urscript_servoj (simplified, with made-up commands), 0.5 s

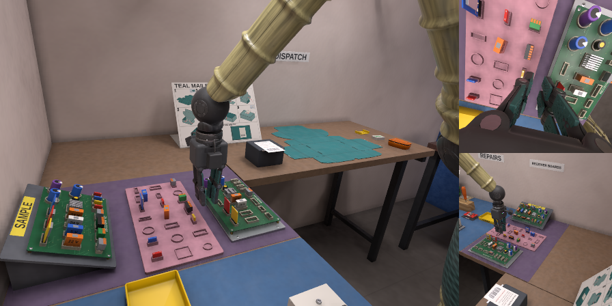R joints 146 -11 -14 113 28 -38 37, 681 -269 78, 0 0 -100, -91 -41 0, 19. Torso joints 540. Base. Camera 650 370 448, -3 -93 -37, -100 1 6
servoj([2.5467, -0.1982, -0.2470, 1.9707, 0.4871, -0.6714, 0.6533])
rq_move(212)
set_torso([0.540])
set_base([0.000, 0.000, 0.0000])

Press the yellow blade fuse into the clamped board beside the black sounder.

servoj([2.4785, -0.1997, -0.2340, 1.9108, 0.4989, -0.6556, 0.6730])
